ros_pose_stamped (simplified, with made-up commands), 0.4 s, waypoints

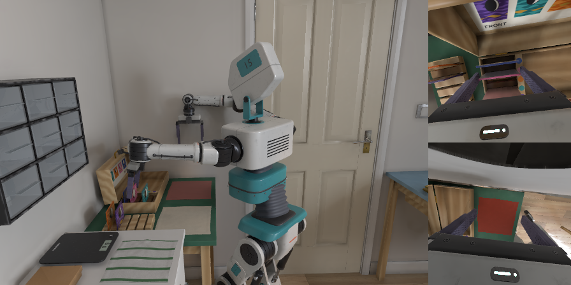R 567 -31 261, 0 0 -100, -72 -69 0, 128. L 541 389 97, 14 15 -98, 72 -70 0, 118. Base. Camera -696 998 700, 69 -67 -27, -70 -71 -3
right_pose: {position: {x: 0.5668, y: -0.0313, z: 0.2614}, orientation: {x: -0.919, y: 0.393, z: -0.001, w: 0.000}}
right_gripper: {position: 0.1280}
left_pose: {position: {x: 0.5410, y: 0.3888, z: 0.0967}, orientation: {x: -0.917, y: -0.387, z: -0.093, w: 0.041}}
left_gripper: {position: 0.1175}
base: {forward: 0.0000, left: 0.0000, turn_left: 0.000}

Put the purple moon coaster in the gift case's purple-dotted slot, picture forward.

left_pose: {position: {x: 0.5384, y: 0.3908, z: 0.1279}, orientation: {x: -0.916, y: -0.387, z: -0.093, w: 0.041}}
left_gripper: {position: 0.1275}
